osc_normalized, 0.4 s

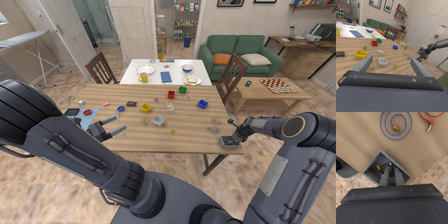R 541 -210 25, 7 12 -99, 94 -35 2, 16. L 256 397 258, 90 -40 -15, -35 -90 26, 110. Base. Camera 44 32 717, 61 27 -75, 40 -92 0

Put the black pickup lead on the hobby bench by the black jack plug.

[0.002, 0.003, -0.034, 0.000, 0.000, 0.000, 0.97, 0.000, 0.000, 0.000, 0.000, 0.000, 0.000, -1.00, 0.000, 0.000, 0.000]
